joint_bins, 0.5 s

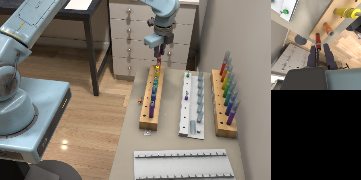R joints -69 57 -58 86 29 79 22, 520 354 123, 0 0 -100, -67 -74 0, 20. Torso joints 506. Camera 546 -500 684, -11 74 -67, 99 15 1

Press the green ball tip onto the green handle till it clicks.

128 121 126 123 117 137 130 69 128
